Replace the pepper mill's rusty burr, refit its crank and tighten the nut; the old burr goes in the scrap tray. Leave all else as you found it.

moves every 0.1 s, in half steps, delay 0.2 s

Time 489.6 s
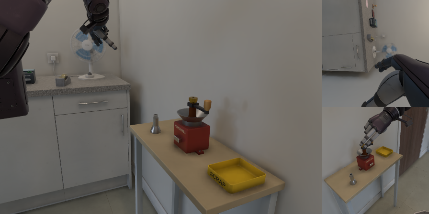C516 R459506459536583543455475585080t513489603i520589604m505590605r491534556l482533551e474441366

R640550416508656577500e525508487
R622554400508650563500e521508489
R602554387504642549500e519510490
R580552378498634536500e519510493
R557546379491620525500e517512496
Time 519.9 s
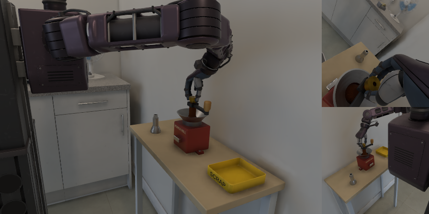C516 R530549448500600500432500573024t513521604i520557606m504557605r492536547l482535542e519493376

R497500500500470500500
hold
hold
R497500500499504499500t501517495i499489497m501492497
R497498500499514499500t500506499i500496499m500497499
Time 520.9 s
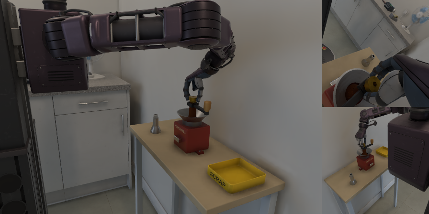C516 R530550448500600499449501586031t512517605i520561606m504561605r492536547l482535542e517491371

R496496504503582500500m501504500r500499506l501498505
R497498503503572500500m501499500r500499503l500499502e480422504
R497498500501566501500l500500501e483426519
R494498500500560503500r500500502l500500501e489456512
R496500502500558500500e501508496
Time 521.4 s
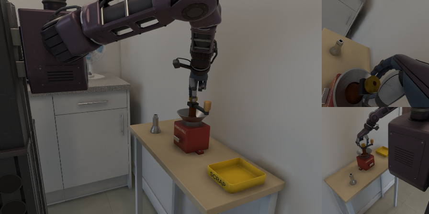C516 R530549448500600500520500598040t513513605i520566606m505566605r492534552l482533547e512474368

R499500501500558500500r500500502e509540484
R501498501501572499500r500500502l500500501
R501498501501594499500l500500501
R500498506501610499500l500500501
R497498506500616500500l501500501e518486591
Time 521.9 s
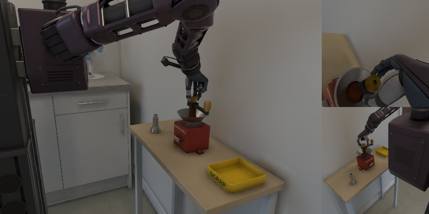C516 R530549447499600500572501569040t512513605i520566606m505565605r492534555l482533548e514479369

R496500504500618500500e506454619
R499500501499618499500e486428638
R499498501497618500500l500500501e467422642
R499496499497618500500e455436637
R499496499499618499500e457458617
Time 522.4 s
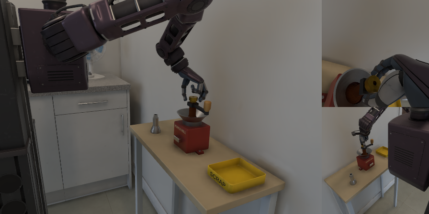C516 R530550448499600500597501474040t512513605i520566606m505565605r492534555l482533549e514468398

R499498501499618499500e463482598
R497498503500594500500
R497498503500548500500
R497498500500514500500
hold
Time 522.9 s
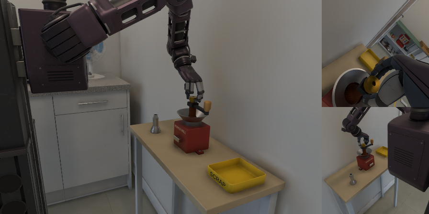C516 R530549448500600500545500411040t512513605i520566606m505565605r492534555l482533550e507464418

hold
R499500501t500505500i500494500m500495500
R499500501
Rt500505500i500494500m500495500
Rt500505500i500493500m500495500
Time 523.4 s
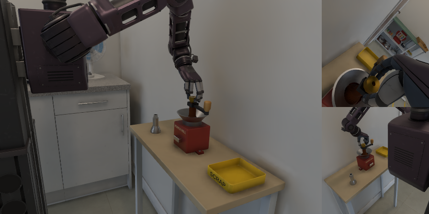C516 R530549448500600500545500411032t513516605i520561606m505561605r492534555l482533550e507464418

Rt500504500i500493500m500495500
Rt500499500i500498499m500495500
Rt500506498i499495498m500498499
Rt501516496i498491497m500495497r500500498l500500498
Rt502523494i498488497m499492497
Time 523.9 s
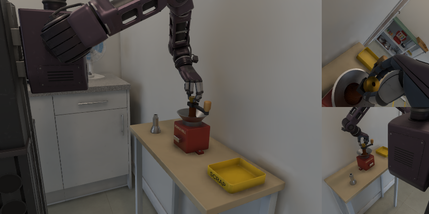C516 R530549448500600500545500411027t513518605i521558606m505557606r492534555l482533550e507464418

Rt502518496i498490498m500493498r500500497l501500498
R497498500500492500500t502516496m500493498l501501498e496492502
R497498500500454500500i498489497r500500498e492478488
R497498500500412500500i499489497r500500498l500500498
R497500500500388500500e509482436
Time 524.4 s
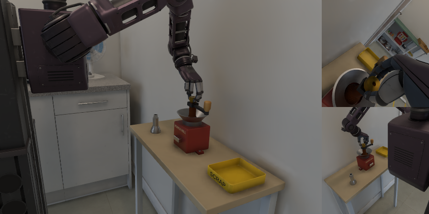C516 R530549448500600500556500417024t513520604i520558606m505557605r492534552l483534547e506462417

R497500500500384500500t501519495i499488497m500492497r500500498l500500498e521494414
R497500500500384500500t501521493i498487496m500491496r500500498e530516392
R496500502500382500500t501523493i498486496m499490496r500500498l500501498e537544366
R496500502501382501500r500501498e536574347
R496500502501384501500e523588349
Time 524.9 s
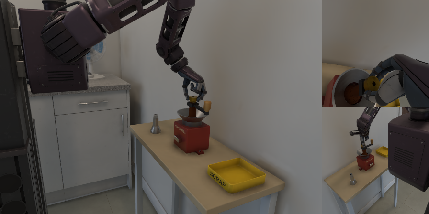C516 R530549448500600499600500504024t513521604i521557606m505557605r492534549l482534544e512463394

R497500500500384500500l500501499e506586368
R496500499500386500500
R496500499500402500500m501489496r499501499
R497500500501422501500t502521493i497485496
R497500500501434501500e498502493
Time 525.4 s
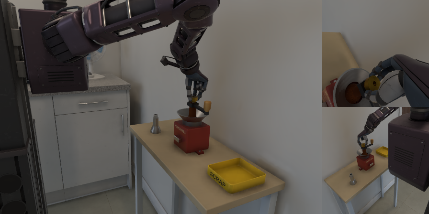C516 R530549448500600499552501586023t512522604i521557606m504558605r492535548l482535543e513477367

R497500500501436501500
R497500500500434500500
R497500500500430500500
R497500500499424501500
R497500500499408501500
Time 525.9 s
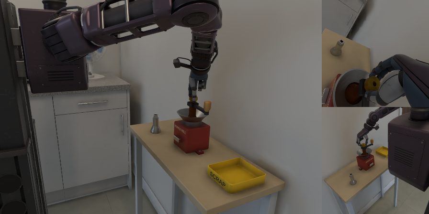C516 R530549448501600500495500600023t512521604i521557606m505558605r491536547l482535543e514484365

R497500500500392500500e523540558
R497500500503384500500
R496500502500392500500e519516587
R494500500500432500500
Rt504523492i497486495
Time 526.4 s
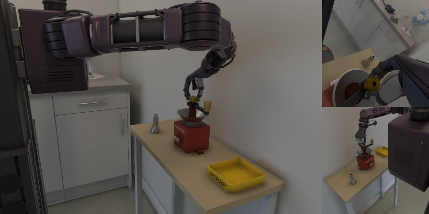C516 R530549448500600500418499558023t512521604i521557606m505557605r491536547l482535543e520494380

hold
hold
Rt504522493i498488496m500491496
R497498500499502499500t502511498i499494499m500496499
R499498499499512499500t500499500i500500501m500501500
R499500499499550499500t500498500i500502500m500502500e492486458
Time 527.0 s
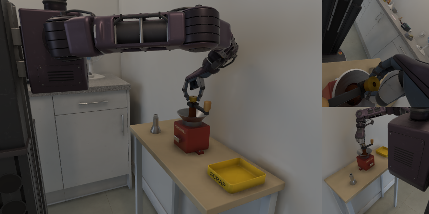C516 R530549448500600500412499548024t512520604i520556606m505557605r491536547l482535543e520494383

R499500499499592499500t500496500i500504500m500504500
R499500499500612500500t501493500i499509499m500508500r500500501l500499502e477468418
R497498500501614499500t501495500m500508500r500499503
R497498503501600499500t501498500i500504499r501497504l501498504
R496496504503582500500m500501500r500499505l500499502e479438481
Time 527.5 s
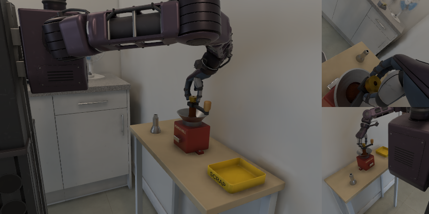C516 R530549448500600499467501594039t512513605i520565606m505565605r491535548l481535544e516488369

R497498503503572500500i500499500m500498500
R497498500500566500500r500501503l500500501e481420524
R494498500500560500500r500500502e488452516
R496498502501556501500r500500502l501500501e500504494
R499498501501556501500l500500501e507536480
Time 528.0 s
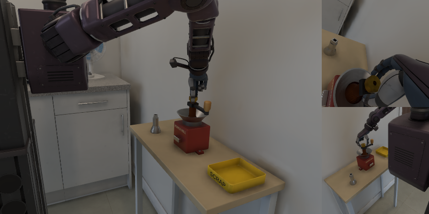C516 R529549448500600499529501596039t513513605i520565605m505565605r492534554l482533547e512471370

R501500501500568500500r500500501l500500501e515556486
R500500503500590500500l500500501
R500498503501610499500l500500501
R499496504501616499500e519490584
R496498504499618499500e508452617
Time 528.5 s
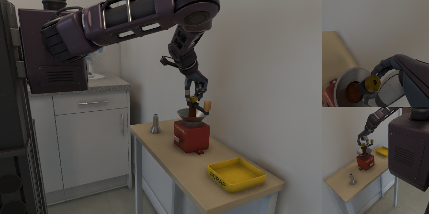C516 R530549448499600500584501555039t513513605i520565605m505565605r492534555l482533549e515481372

R497500503499618499500l501500501e488424639
R499500501499618499500e468416643
R499498499497618500500e454428638
R499496499497620500500l500499501e457456620
R500496500499620499500e463480598
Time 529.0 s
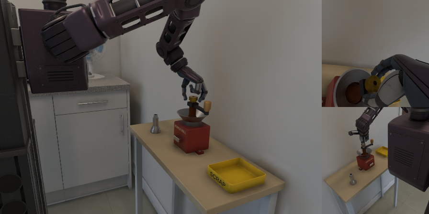C516 R530549448499600500590501457039t513513605i520565605m505565605r492534556l482533550e512465404

R499498501500596500500e471492574
R497498503500552500500
hold
hold
hold
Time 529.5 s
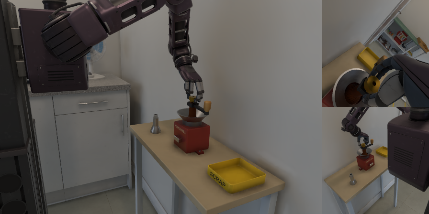C516 R530549448500600500545500410039t513513605i520565605m505565605r492534556l482532550e506463419

Rt500505500i500495500m500495500
hold
Rt500505500i500495500m500495500
Rt500504500i500495500m500495500
Rt500504500i500495500m500495500
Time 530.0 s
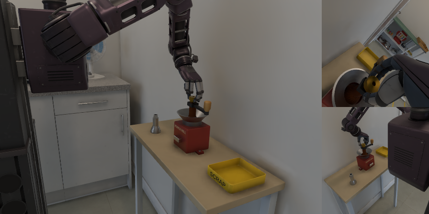C516 R530549448500600500545500411030t513518605i520560605m505560605r492534556l482532550e506463419

Rt500499500i500499500m500495500
Rt500505499i500497499m500498499l500500499
Rt501514497i499493498m500495498r500500498l501500498
R497500503500496500500t501519495i499491498m500494497
R499500501500460500500t501517495m500493497r500500497l501500498
R499498499500416500500t501517495i499490497m500492497l501500498
R499498499500388500500r500500498l501500498e512484433
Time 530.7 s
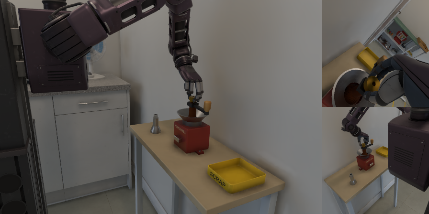C516 R530549448500600500548500412025t513520604i520558605m505557605r492534554l482532549e506462418

R497500500500382500500t502520494i498489497m500491497r500500498l500500498e525500409
R499498501501382499500t502522493i498488497m500490496r500500498l500500498e530514392
R496498502501384499500t502523493i498487497m500489496r500500498l500500498e536540371
R496500502500382500500r500500498e536572349
R497500503501382501500t501522493i498486496r500500498l500501498e524590347
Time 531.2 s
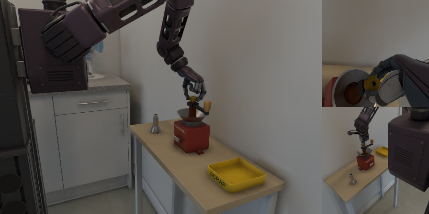C516 R530549448500600500600500491024t514521604i520558605m505557605r492534551l482533546e512463395

R496500502501384501500r500501498e507588366
R496500502500388500500e495564398
R496500502500402500500
R494500500501418501500
R496500502501428501500e497502489
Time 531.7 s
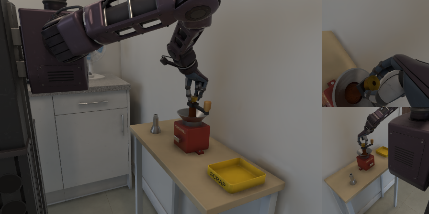C516 R530549448500600499567501574024t513521604i521558605m505557605r492534548l482534543e514479369

R497500500500430500500m499487495r500501499l500501500e505536488
R497500500500428500500
R497500500500424503500
R497500500499414501500
R494500500499398501500
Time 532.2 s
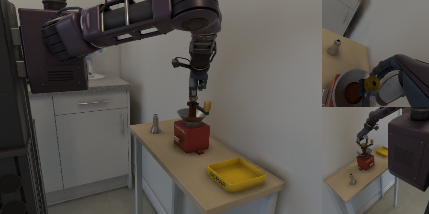C516 R530549448501600500499500600023t513521604i521558605m504557605r492535547l482534543e515487365

R494500500500388500500e523534567
R494500500501382501500e523518588
R494500500501402501500e517498585
R494500500500446500500
R496500499499482499500t503523492m501489496r499501499l500501499
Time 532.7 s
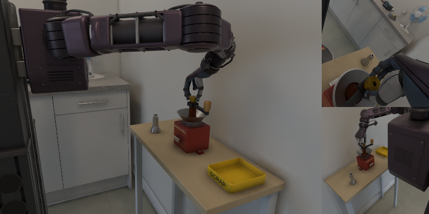C516 R530549448500600501420500560023t512521604i521557605m504557605r492535547l482534543e520494381

hold
hold
R496500499499504499500t503520495i498491498m500491497
R496498499499514499500t501508499i499496499m500497499
R497498500499550499500t500499500i500501500m500501500
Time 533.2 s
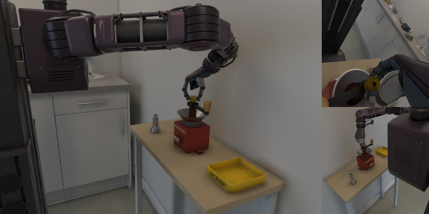C516 R530549448500600501412499547024t512520604i521557605m505556605r491536547l482535542e520494383

R499500499499590499500t501497500i500503500m500503500e485486427
R499500499500610500500t501496500i500505500m500505500
R499498499501614499500t501494500i500508500m500507500r500499504l500499503e475458432
R499498501501600499500t500496500i499506500m500506500r500499503
R497498503501584499500i499503500m500504500r500498506l501498505e481438483
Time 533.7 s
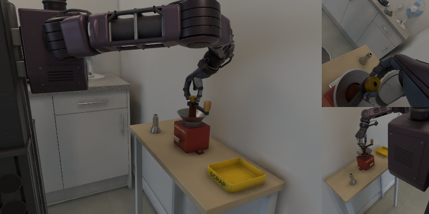C516 R530549448500600499456501590033t512516605i521561605m505562606r491536547l482535542e516489368

R496498504501574499500m500501500r500500503l500499502
R497496503503568500500m500499500r500500503l501498503e484432515
R496498502501562501500r500500502l501499502e490466508
R496500502501560501500e501512493
R499500501500564500500t500501500r500500502l500500501e511546485
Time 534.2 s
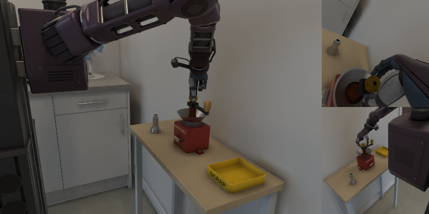C516 R530549448500600500525500597040t512513605i520565605m505566605r491535553l482533548e512474368

R501498501500584500500l500500501e517556499
R501498501501604499500r500500501
R499496504501614499500r500499501e521504570
R497498506501616499500e514460604
R496500504500616500500e499428630
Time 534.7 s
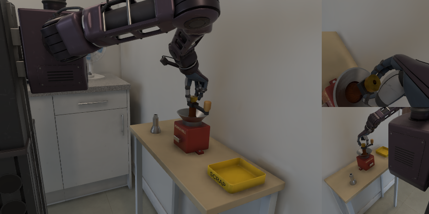C516 R530549448499600500583500556039t512513605i520565605m505565605r491534555l482532550e516482373

R499498501499614499500e479416640
R499498499497616500500e461418642
R499498499497618500500e455438631
R499496499497618500500e457462614
R499496501499610499500e464482591
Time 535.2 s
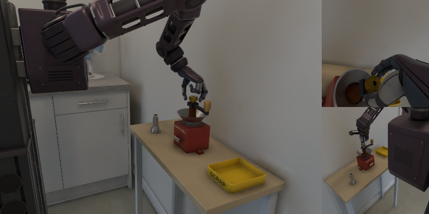C516 R530549448499600501592501460039t512514605i520565605m505565605r491533556l482532550e511465406

R497496503500570500500
R497498503500528500500
hold
hold
hold
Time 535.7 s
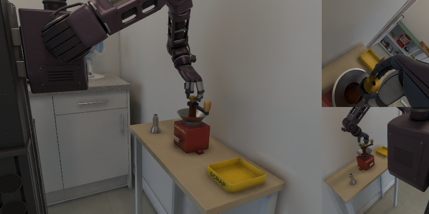C516 R530549448500600500550500413039t512514605i520565605m505565605r491533556l482532550e507463418

Rt500505500i500495500m500495500
hold
Rt500505500i500495500m500495500
Rt500504500i500495500m500494500
Rt500504500i500495500m500495500
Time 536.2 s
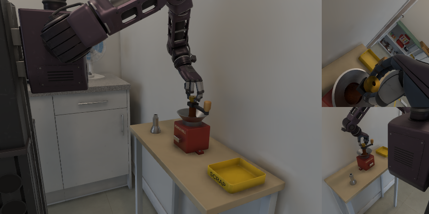C516 R530549448500600500550500414030t512518605i520561605m505561605r491533556l482532550e507463418

Rt500499500i500499500m500494500
Rt501508498i499496499m500496498r500500499
Rt502518495i499492498m500493497r500500498l501501498
Rt502522493i499490497m500492496r500500497
Ri499490497m500491496
R497500500500476500500t502521494i499488497m500489496r500500498l500500498
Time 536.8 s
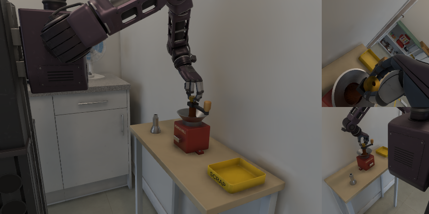C516 R530549448500600500551500414024t513520604i520558605m505557605r491534554l482533548e507463418

R500498500500434500500r500500498e494476476
R499498499500402500500t502522493i498488497r500500498l500500498e504478447
R499498501500390500500t502524492r500500498l500500498
R499500501500388500500m499489496r500500498e526508405
R496500502500388500500r500500498l500501498e540542375
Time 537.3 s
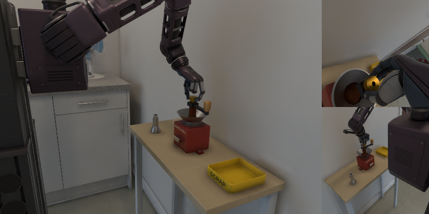C516 R530549448500600500590500457024t513520604i520558605m506557605r492533551l482533546e507459409

R496500502501388501500i498488496r500501498e543574350
R496500502501388501500e530590350
R496500502501390499500e512592363
R497500500501390499500
R497500500500400500500i499487496r500501499l500501499
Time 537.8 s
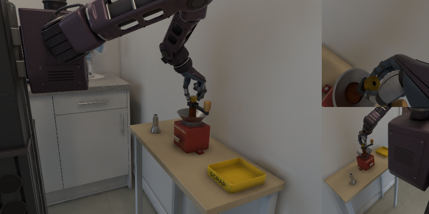C516 R530549448500600500585501552024t513521604i520558605m504557605r492534548l482534544e515476375

R496500502500414500500
R496500502501428501500
R497500500500436503500e498506490
R497500500499436501500
R497500500500434500500t502522493i498487497m500488495r500501499
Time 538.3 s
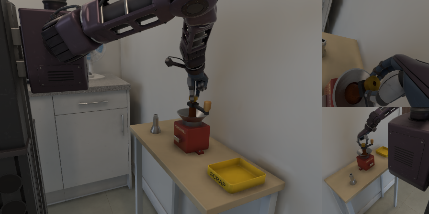C516 R530549448500600500528500596023t512521604i520558605m504557605r492535548l482535543e513477366

R497500500500430500500
R497500500500418500500
R496500502500400500500e522554538
R496500502500390500500
R496500502500388500500e523528580
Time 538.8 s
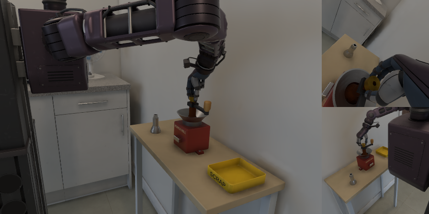C516 R530549448500600500470500595023t512521604i520558605m504557605r492536547l482535543e515488366

R494498500500422500500
R496494499500466500500
R496494499
hold
hold
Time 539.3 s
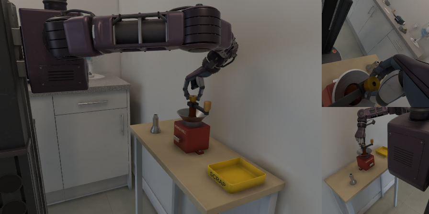C516 R530548448499600501418499558024t511521604i520557605m504557605r492536547l482535543e520494380

R497500500499502499500t503520494i499490497m501490496
R497502500499512499500t501509498i499496499m500496499
R497502500499548499500t500499500i500501500m500501500
R497500500500584500500t500497500i500503500m499503500e482478433
R499500499501604499500t500496500i500505500m500505500
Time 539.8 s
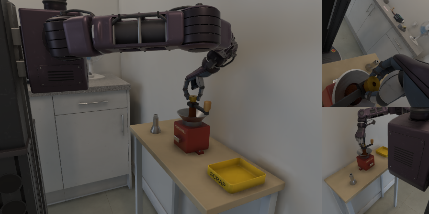C516 R530549448500600499427500568026t511519604i520558605m504558605r492536547l482535543e519494377

R497500500501608499500t501493500i500508500m500508500r500499503l500499503
R497498503501592499500t501495500i500506500m501507500e478446464
R497498503501576501500i500502500m501503500r500499506l501498505
R497498503501568501500t501500500m501500500r500499504l500500503
R496500502501566501500r500500503l500500502e490464502
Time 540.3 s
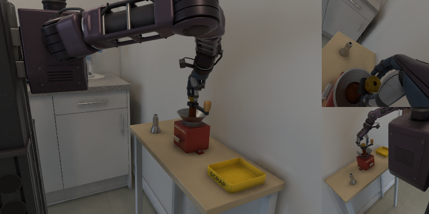C516 R530549448501600500501500600041t512513604i520566605m505566605r492535550l482534546e514482365

R494498500500568500500m500499500r500500502l500500501e498504490
R497498500500570500500l500500501e507538490
R501498501501556499500r500500502
R503498503501530499500l500500501
Rr500499501l501499502
